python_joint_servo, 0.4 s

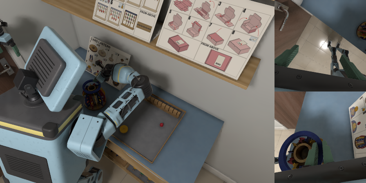R joints 117 30 -112 92 -52 34 -45, 535 -12 194, 8 70 -71, 99 -11 0, 13. L joints 167 66 -114 100 -63 116 -145, 377 414 463, 0 1 -100, 0 -100 -1, 110. Torso joints 463. Base. Camera -287 -538 1157, 63 17 -76, 26 -97 0
right.servo_j([2.051, 0.526, -1.956, 1.605, -0.908, 0.590, -0.780])
right.gripper.move(0.013)
left.servo_j([2.911, 1.160, -1.986, 1.745, -1.101, 2.016, -2.532])
left.gripper.move(0.110)
torso.move(0.463)
base.move(0.000, 0.000, 0.000)

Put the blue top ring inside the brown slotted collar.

right.servo_j([2.038, 0.521, -1.962, 1.605, -0.916, 0.577, -0.780])
right.gripper.move(0.010)
